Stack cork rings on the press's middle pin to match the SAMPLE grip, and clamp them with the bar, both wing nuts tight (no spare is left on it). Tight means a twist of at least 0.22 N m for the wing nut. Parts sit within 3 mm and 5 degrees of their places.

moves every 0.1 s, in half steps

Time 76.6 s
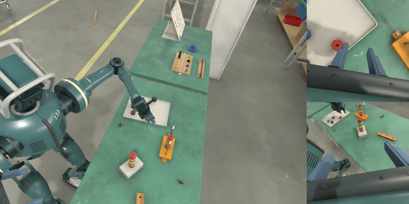C546 R429674313565551556567497426110e354707261 L533745449543587525550500413041e470691499

L477520556499466502500
L481518549502472501500e476534514
L486514538502478501500e483520508
L490508522500486500500
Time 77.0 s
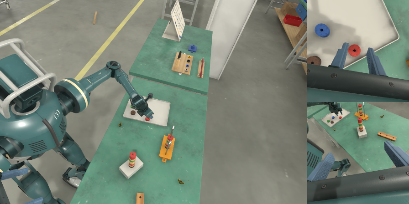C546 R429674313565551556567497426110e354707261 L529749459537587533567500426041e465699502

hold
hold
hold
L500500500
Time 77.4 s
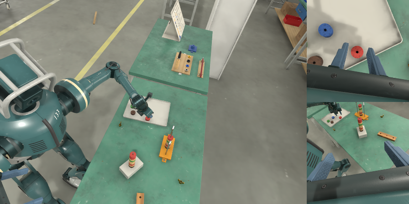C546 R429674313565551556567497426110e354707261 L528749460536587534569500428041e464700503

L500502500
L500514500
L499524498
L501526498
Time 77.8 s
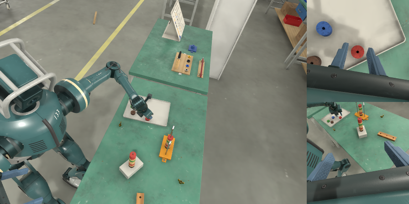C546 R429674313565551556567497426110e354707261 L528753460536587534569500428041e464700502

L500524500
L500524500
L498522499
hold
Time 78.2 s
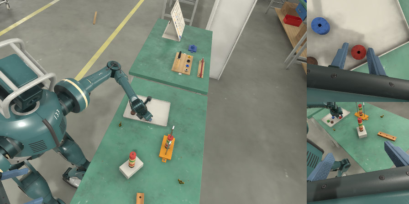C546 R429674313565551556567497426110e354707261 L528757460536587534569500428041e465699502

L500504500
hold
L500500500
L500500500500500500460
hold
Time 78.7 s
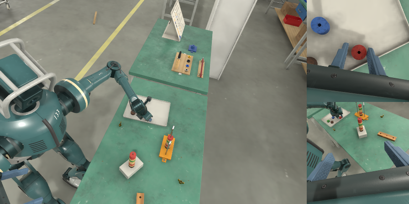C546 R429674313565551556567497426110e354707261 L528757460536587534569500428037e465699502

hold
hold
L500496500
L500476500
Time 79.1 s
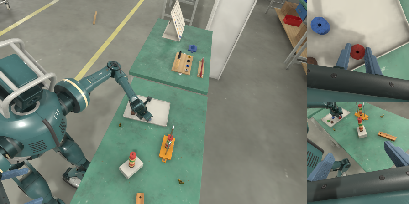C546 R429674313565551556567497426110e354707261 L528757460536587534569500428030e465699502

L501454496
L508438486502502501500
L513432474502506501500
L517444467500518500500
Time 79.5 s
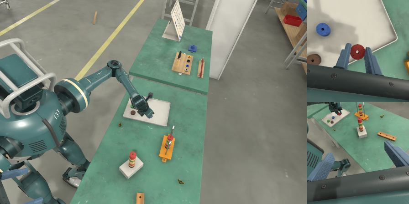C546 R429674313565551556567497426110e354707261 L529745457537587534568500426030e467695501

L520460462500530500500
L525466453500534500500
L529464446499534502500
L530462442499534502500
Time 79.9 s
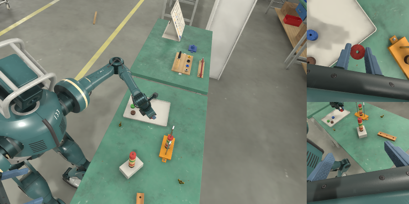C546 R429674313565551556567497426110e354707261 L534736447543587524548501413030e472687498

L531460438498536499500e526454474
L531462438498536499500e524462473
L530462440500536500500
L529460439500534500500
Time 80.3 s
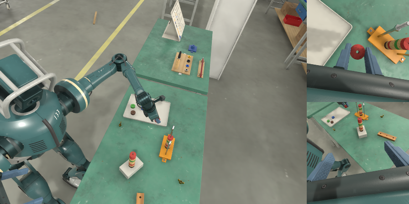C546 R429674313565551556567497426110e354707261 L541728434548587512523501403030e477676492

L529460439498534499500
L530462440498534499500
L530462440500536500500
L528464441500534500500
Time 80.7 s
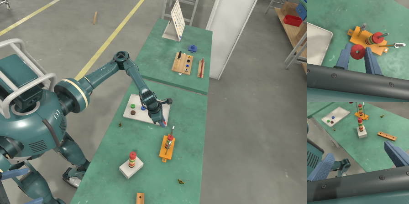C546 R429674313565551556567497426110e354707261 L547719420549587499497501400030e481667485

L525464445498532499500
L520472458498524499500
L514480471501518498500
L506490485
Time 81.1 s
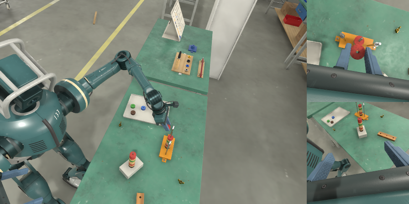C546 R429674313565551556567497426110e354707261 L551713410548587490478500402030e483663479

L502496494
hold
hold
L515502498
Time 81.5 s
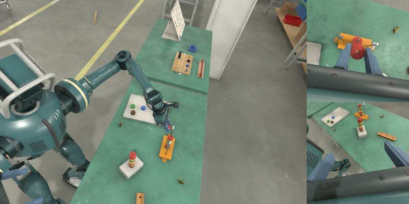C546 R429674313565551556567497426110e354707261 L552713409548587489477501403030e484662478

L531502494
L534504490e516502479
L529508493
L518512496
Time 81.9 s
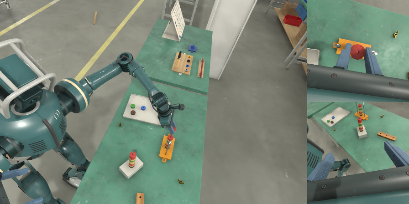C546 R429674313565551556567497426110e354707261 L558714408548587489477501403030e487663474

L507514498
L502518501
L500524500
L500532500
